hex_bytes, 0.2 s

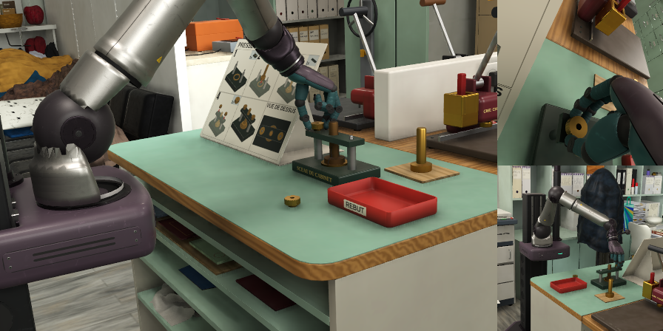R 131 277 1310, -1 100 -1, 98 1 22, 21, tips 16 28 124, 24 63 125, 6 65 125, -10 40 61, -21 39 55. Camera 382, -2 27 96, 100 7 0

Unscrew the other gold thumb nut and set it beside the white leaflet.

7FE80380C80E811358EEA8008008008008008008008008008018007EC7F68077EE
